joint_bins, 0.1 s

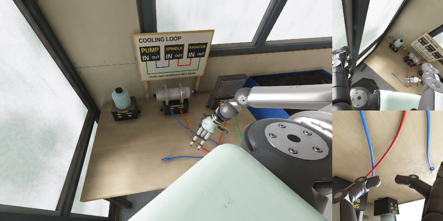R joints 76 107 -109 127 -40 -5 -21, 325 -420 944, 31 26 -92, -55 83 5, 23, tips 0 -21 129, 23 97 134, 0 20 130, -23 103 129. L joints 56 144 38 115 -73 72 -100, 184 227 1621, 77 -18 -61, 8 -92 37, 126, tips 0 76 145, 23 -74 147, 0 -74 147, -23 -74 147. Torso joints 844. Base. Head -36 49. Camera 113 -47 1568, 53 -39 -75, -59 -81 0

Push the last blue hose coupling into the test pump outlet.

126 117 130 135 126 123 129 46 128 128 128 128 128 128 128 128 128 128 128 128 128 128 128 128 128 128 128 255 128 128 128 128 128 128 128 128 128 128 128 128 128 128 128 128 128 128
